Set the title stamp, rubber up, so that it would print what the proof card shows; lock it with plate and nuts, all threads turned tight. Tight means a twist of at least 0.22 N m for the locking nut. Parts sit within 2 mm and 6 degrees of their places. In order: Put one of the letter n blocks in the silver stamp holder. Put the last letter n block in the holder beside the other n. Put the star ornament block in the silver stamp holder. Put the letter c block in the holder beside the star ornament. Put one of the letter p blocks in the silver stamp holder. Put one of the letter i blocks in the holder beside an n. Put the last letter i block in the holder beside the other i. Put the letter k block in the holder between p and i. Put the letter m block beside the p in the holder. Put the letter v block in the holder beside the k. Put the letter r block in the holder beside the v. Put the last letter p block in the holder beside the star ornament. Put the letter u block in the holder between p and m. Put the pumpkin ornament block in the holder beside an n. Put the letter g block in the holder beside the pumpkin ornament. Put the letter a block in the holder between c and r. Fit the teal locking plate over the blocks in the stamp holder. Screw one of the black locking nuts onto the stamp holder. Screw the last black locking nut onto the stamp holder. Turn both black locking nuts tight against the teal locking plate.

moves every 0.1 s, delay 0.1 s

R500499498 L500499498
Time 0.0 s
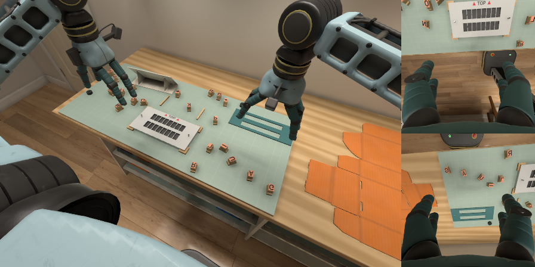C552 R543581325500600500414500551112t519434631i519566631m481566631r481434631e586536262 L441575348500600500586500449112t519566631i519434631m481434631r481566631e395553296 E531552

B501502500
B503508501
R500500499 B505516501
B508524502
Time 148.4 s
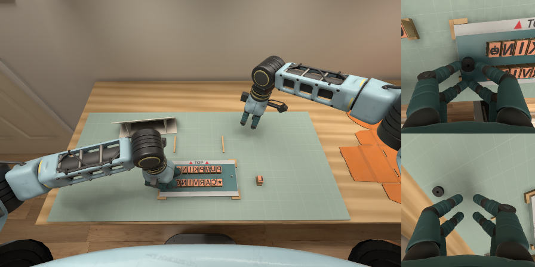C557 R547635351499600500458500409021t519481631i519518631m481518631r481482631e594559293 L473642296500600500600500492019t518517630i519482630m481493627r481507627e401586270 E500557

R515501540
R516506539501500499500i500502500m500502500
R512509531
R508507519
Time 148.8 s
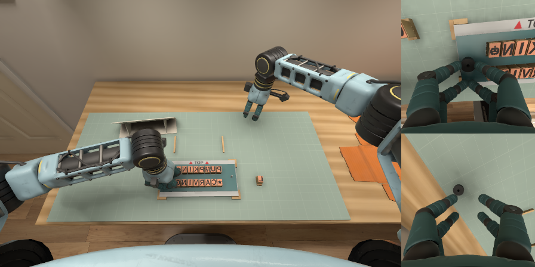C557 R552636363499600499458499409035t519475631i519525631m481525631r481475631e587560296 L473642295500600500600500492019t518517630i519482630m481493627r481507627e401585270 E500557

hold
hold
hold
hold
hold
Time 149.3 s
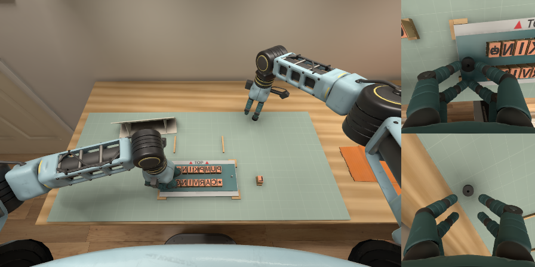C557 R553637366500600500458500409035t519475631i519525631m481525631r481474631e582561298 L473642295500600500600500492019t518517630i519482630m481493627r481507627e401585270 E500557

hold
R499499499
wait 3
R500505498
R500510498499500500500
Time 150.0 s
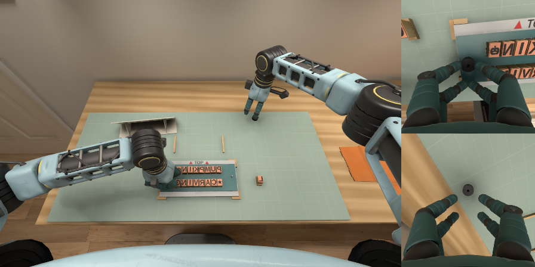C557 R553637367500600501458501409035t519475631i519525631m481525631r481474631e582561298 L473642296500600500600500492019t518517630i519482630m481493627r481507627e401585270 E500557

R500516498
R500518499
R500517499
R500516499
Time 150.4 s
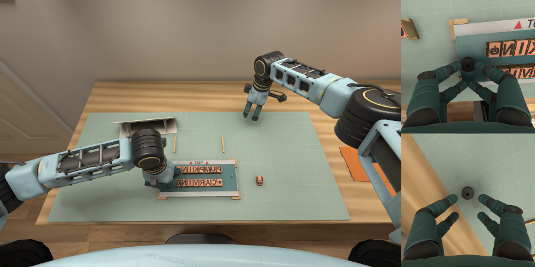C557 R553642366500600500458500409035t519475631i519525631m481525631r481474631e579564298 L473642296500600500600500492019t518517630i519482630m481493627r481507627e401585270 E500557

R501512499
R500509499
hold
hold
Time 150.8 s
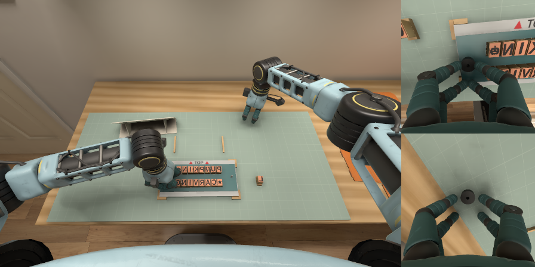C557 R553647366500600500458500409035t519475631i519525631m481525631r481474631e577566298 L473642295500600500600500492019t518517630i519482630m481493627r481507627e401585270 E500557

R500501498
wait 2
R500500499t500510500i500490500m500490500r500511500
R500499499t500505499i500494499m500494499r500507499
Rt500509497i500487496m500487496r500513496
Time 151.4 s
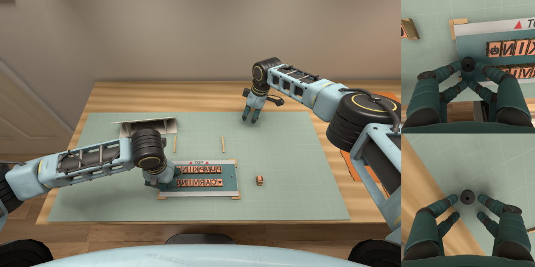C557 R553647367500600500458500409028t519478631i519522631m481522631r481477632e576566298 L473642296500600500600500492019t518517630i519482630m481493627r481507627e401586270 E500557

Rt500503498i500494498m500494498r500508497
Rt500505499i500493498m500493498r500509497
R501498498t500506499i500492498m500495499r500506499
R501494499i500491498m500495499r500505499
